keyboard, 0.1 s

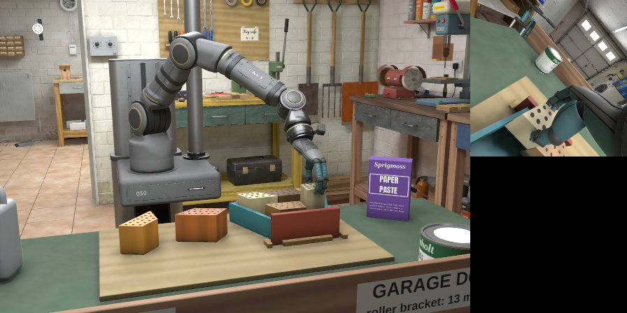R 181 319 1112, 2 100 -6, 28 -6 -96, 43, tips 13 8 104, 18 64 105, 3 64 105. Base. Camera 1286, 0 21 98, 100 1 0

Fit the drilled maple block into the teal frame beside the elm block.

> f2 s1 x15
